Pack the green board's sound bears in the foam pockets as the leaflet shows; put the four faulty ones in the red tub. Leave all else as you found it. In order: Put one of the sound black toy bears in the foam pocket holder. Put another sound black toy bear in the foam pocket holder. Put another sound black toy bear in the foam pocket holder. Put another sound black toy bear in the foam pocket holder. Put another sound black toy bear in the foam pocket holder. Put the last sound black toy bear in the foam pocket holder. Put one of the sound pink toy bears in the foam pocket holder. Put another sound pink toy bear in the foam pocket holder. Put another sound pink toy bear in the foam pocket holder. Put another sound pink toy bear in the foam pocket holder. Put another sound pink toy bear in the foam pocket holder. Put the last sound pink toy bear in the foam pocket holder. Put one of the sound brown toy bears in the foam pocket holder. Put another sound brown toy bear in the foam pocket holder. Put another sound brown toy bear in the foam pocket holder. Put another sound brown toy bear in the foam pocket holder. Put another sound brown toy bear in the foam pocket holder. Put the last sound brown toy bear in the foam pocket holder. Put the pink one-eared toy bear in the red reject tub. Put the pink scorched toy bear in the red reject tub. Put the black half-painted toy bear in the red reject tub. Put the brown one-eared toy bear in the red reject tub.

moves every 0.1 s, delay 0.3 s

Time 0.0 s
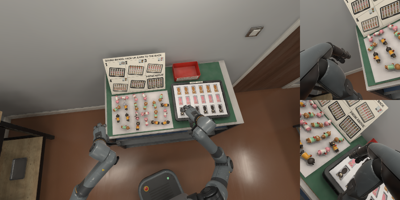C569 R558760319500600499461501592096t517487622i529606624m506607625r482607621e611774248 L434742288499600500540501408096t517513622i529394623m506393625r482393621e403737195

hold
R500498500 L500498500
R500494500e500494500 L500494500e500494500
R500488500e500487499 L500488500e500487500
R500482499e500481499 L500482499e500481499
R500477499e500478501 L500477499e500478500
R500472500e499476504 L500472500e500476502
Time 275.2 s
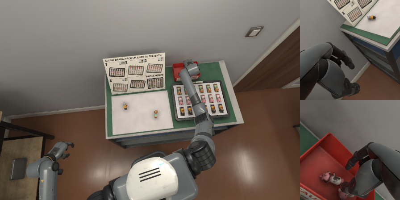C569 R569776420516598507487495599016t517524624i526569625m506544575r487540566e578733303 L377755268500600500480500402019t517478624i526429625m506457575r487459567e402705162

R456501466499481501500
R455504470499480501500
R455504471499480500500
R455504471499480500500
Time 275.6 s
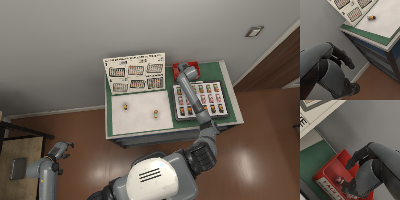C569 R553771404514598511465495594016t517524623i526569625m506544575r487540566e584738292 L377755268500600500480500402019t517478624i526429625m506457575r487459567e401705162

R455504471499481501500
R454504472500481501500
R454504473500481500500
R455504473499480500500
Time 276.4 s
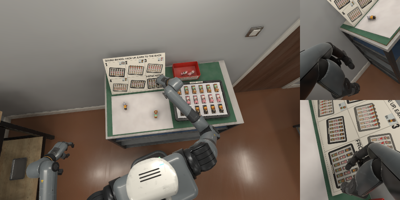C569 R514774380507598516419496559016t517524623i526569625m506544575r487540566e583741289 L377755268500600500480500402019t517478624i526429625m506457575r487459567e402705162

R454503476500481500500
R454504477500481501500
R451505478500481501500
R447506477499481500500
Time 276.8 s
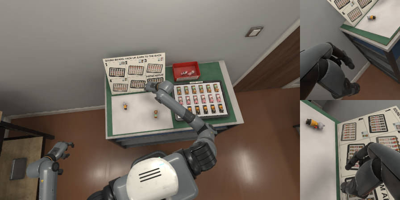C569 R494775370502598517406496534016t517524623i526569625m506544575r487540566e577741293 L377755268500600500480500402019t517478624i526429625m506457575r487459567e402705162

R445507479500484500500
R445508482500489501500
R453507488500493501500
R466505494
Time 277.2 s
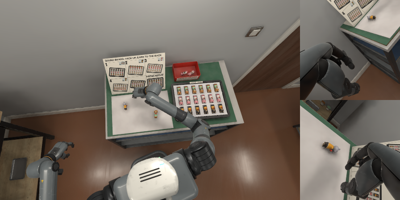C569 R472778360497599517400496507016t517524623i526569625m506544575r487540566e566740300 L378755268500600500480500402019t517478624i526429625m506457575r487459567e402705162

R481504498500499500500
R493502499
hold
hold
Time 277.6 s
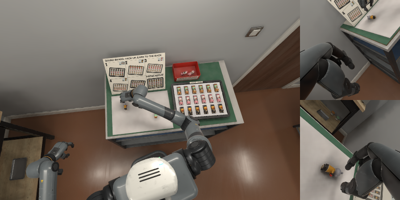C569 R454781356495599516400495498016t517524623i526569625m506544575r487540566e554740303 L377755268500600500480500402019t517478624i526429625m506457575r487459567e402705162

hold
hold
R498505492t500501500i500499500
R496511484
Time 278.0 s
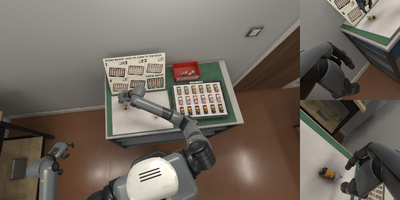C569 R453781355495599516400495498016t517524623i526569625m506544575r487540566e554740303 L377755268500600500480500402019t517478624i526429625m506457575r487459567e402705162

R496515482
R496517485
R497519491
R499519497t500502500i500496500
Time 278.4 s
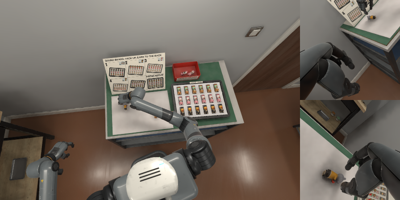C569 R452784351495599516400495498015t517524623i525568625m506544575r487540566e554742300 L377755268500600500480500402019t517478624i526429625m506457575r487459567e402705162

R500517500t500505500i500494500
R501511500i500494500
R501505500t500504500i500494500
Rt500504500i500494500
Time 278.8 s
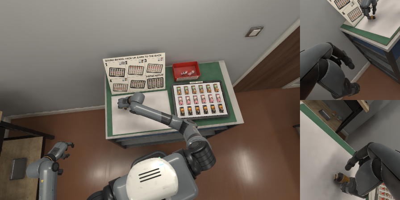C569 R451792348495599516400495498013t517526623i525566625m506544575r487540566e553744297 L377755268500600500480500402019t517478624i526429625m506457575r487459567e402705162

Rt500501500i500497499
Rt501505498i500493497m500500499r500500499
R500499500t501509497i499490496m500500497r500500497
R500489500t501510497i499490496
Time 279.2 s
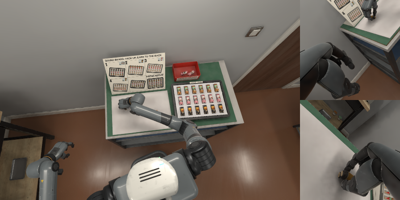C569 R451794348495599516400495498007t517529624i525561626m506544575r487540566e553744297 L377755268500600500480500402019t517478624i526429625m506457575r487459567e402705162

R502476501t501511498m500500497r500500497
R512462506500501500500t502510498m500500497r500500497
R525457511500503500500m500500497r500500497e519495505
R542468519500506500500m500500497r500500497e528497499
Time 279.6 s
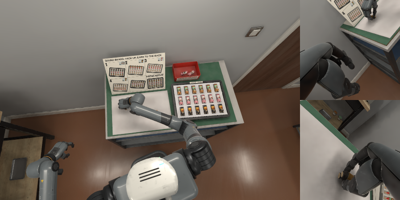C569 R451791348495599516400495498006t516530623i525560625m506544572r487540564e554743298 L377755268500600500480500402019t517478624i526429625m506457575r487459567e402705162

R555484525499510500500
R562492528499514500500t503510497m500500497r500501497
R562494528500517500500
R561494529500518500500i499490497m500500497
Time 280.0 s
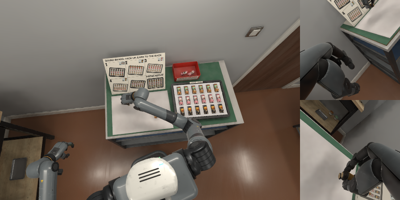C569 R465777354496598517400495505006t515530623i525560624m506544568r487540560e566742298 L377755268501600500480500402019t517478624i526429625m506457575r487459567e402705162

R559494529500519499500t503510498m500501498r500501499
R558495530500519499500
R558496531500519499500
R558497533500519500500
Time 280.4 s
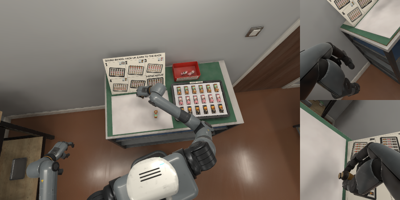C569 R491774366499599517404494529005t516530623i525560625m506544565r487541557e580740292 L377755268500600500480500402019t517478624i526429625m506457575r487459567e402705162

R557497535500519500500e510497495
R556497536500519499500
R555497537500519499500
R555497538500519499500
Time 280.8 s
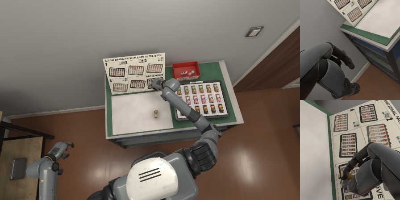C569 R516772380504599516417495555006t516530623i525560625m506545564r487542557e587738289 L377755268500600500480500402019t517478624i526429625m506457575r487459567e402705162

R554498539500519500500
R554498540501519500500
R554499540501519499500
R553498541501517499500
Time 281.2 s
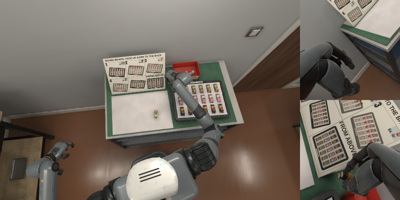C569 R540771396509599514435495576006t516530623i525560625m506545564r487542557e588735292 L377755268500600500480500402019t517478624i526429625m506457575r487459567e402705162

R553499541500514499500
R549501538500510499500
R545503534501506499500
R533507525501503499500t504510497m500500499r500501500
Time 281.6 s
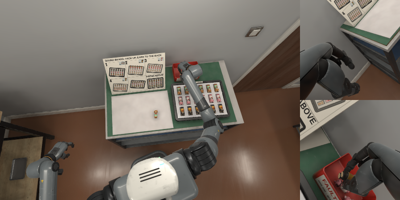C569 R564770413512599511457495590006t516530623i525560625m506545564r487542557e586730301 L377755268500600500480500402019t517478624i526429625m506457575r487459567e402705162

R520509515
R508506506
R502502501
R500500500501500500500
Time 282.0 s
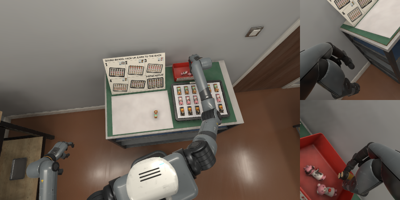C569 R581773425513599509465496594006t517530623i525560625m506545564r486543557e582723311 L378755268500600500480500402019t517478624i526429625m506457575r487459567e402705162

hold
R500501500
R500507499
R500515498500501500500
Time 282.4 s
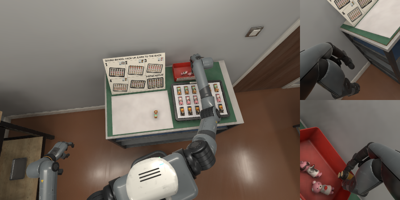C569 R582774426514599510465495593006t517530623i525560625m506545563r486543557e582723311 L377755268500600500480500402019t517478624i526429625m506457575r487459567e402705162

R500525499
R500530500500501500500
R499525500
R500517500t501507498i499492497
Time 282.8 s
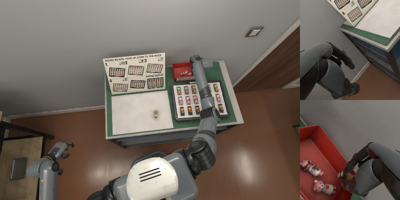C569 R582778426514599510466495594006t517530623i525560625m506545563r486543557e580724311 L377755268500600500480500402019t517478624i526429625m506457575r487459567e402705162

R500509500t501503499i500497499
R500504499t500499500i500501500
Ri500502500
Rt500498500i500502500
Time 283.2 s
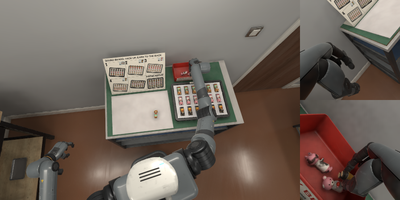C569 R582788426514599510466495594007t517529623i525560625m506545563r486543557e576724312 L377755268500600500480500402019t517478624i526429625m506457575r487459567e402705162

Rt500498500i500502500
Rt500496500i500503500
R500500500t500497500i500504500m500500502r500499501
Rt500499500i500504500m500500506r500499505
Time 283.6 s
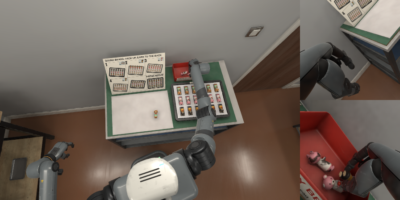C569 R582788426514599510466495594010t517528623i525563625m506545563r486543557e576724312 L377755268500600500480500402019t517478624i526429625m506457575r487459567e402705162

R500500500r500499505
Ri500501500m500500506r500499505
Rm500500505r500499505
Rm500499505r500499504
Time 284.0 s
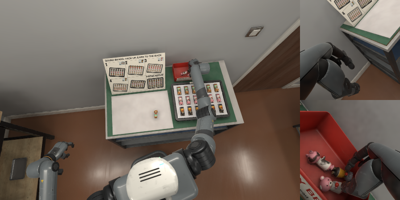C569 R582789426514599510466495594014t517525623i525567625m506544567r487542560e576724312 L377755268500600500480500402019t517478624i526429625m506457575r487459567e402705162

R500497500t500498501i500501500r500499503
R500487500
R499475498i500501500m500500501
R492464489500498500500
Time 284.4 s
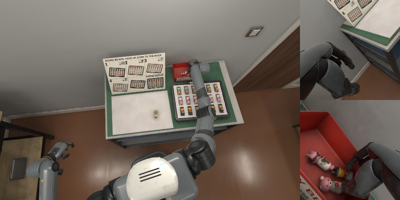C569 R582789426514599510466495594014t517525623i525568625m506544574r487541566e576724312 L377755268500600500480500402019t517478624i526429625m506457575r487459567e402705162

R483462477500495500500
R472477462500490500500
R462497451499485500500
R458506446499482500500
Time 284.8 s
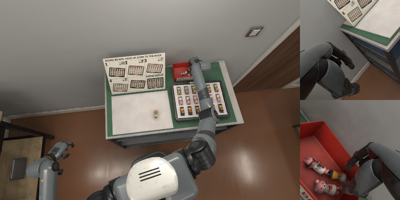C569 R580777423514598511464495593017t517523624i526569625m506544575r487540567e585727305 L377755269500600500480500402019t517478624i526429625m506457575r487459567e402705162

R457507447499481501500
R457507447499480501500
R457507446499480501500
R457507446499480501500
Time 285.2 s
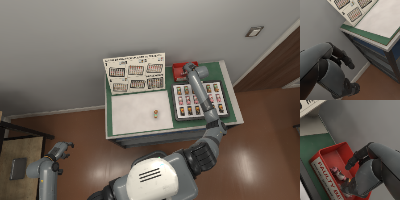C569 R564774403512598514445495583017t517523624i526569625m506544575r487540567e593734289 L377755268501600500480500402019t517478624i526429625m506457575r487459567e401705162

R458507446499480501500
R458507447499480500500
R457507447499480500500
R457507447499481501500
